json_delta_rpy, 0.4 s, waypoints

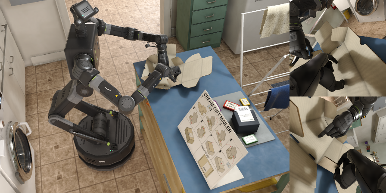R 587 -105 70, 48 -6 -88, 20 98 4, 0, tips 18 38 106, 19 52 109, 7 43 64, -10 41 57, -21 40 52. L 499 41 17, 11 -1 -99, 9 100 0, 39, tips 14 -14 123, 16 -92 125, 6 -44 73, -10 -41 65, -22 -40 59. Base. Camera 402 -1499 1412, -2 68 -73, 100 -2 -4

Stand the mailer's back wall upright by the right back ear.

{"right": {"position": {"x": -37.1, "y": 8.0, "z": -3.3}, "rotation": {"roll": -0.8, "pitch": -6.8, "yaw": -0.1}, "thumb": {"thumb_x": 2.8, "thumb_y": 17.3, "thumb_z": -12.0}, "index": {"index_x": 4.6, "index_y": -17.5, "index_z": -14.1}, "middle": {"middle_x": 0.0, "middle_y": 1.0, "middle_z": -1.6}, "ring": {"ring_x": -0.6, "ring_y": 2.5, "ring_z": -1.4}, "little": {"little_x": 0.0, "little_y": 1.0, "little_z": -0.8}}, "left": {"position": {"x": -0.7, "y": 4.8, "z": -16.3}, "rotation": {"roll": 0.0, "pitch": 0.6, "yaw": 0.3}, "grip": 0.54, "thumb": {"thumb_x": 1.1, "thumb_y": 12.1, "thumb_z": 1.3}, "index": {"index_x": -0.7, "index_y": 0.7, "index_z": 0.5}, "middle": {"middle_x": 0.0, "middle_y": 0.0, "middle_z": 0.1}, "ring": {"ring_x": -0.1, "ring_y": 0.0, "ring_z": -0.6}, "little": {"little_x": 0.2, "little_y": 0.0, "little_z": 0.1}}, "base": {"forward": -0.1, "left": 0.0, "turn_left": 0.0}}
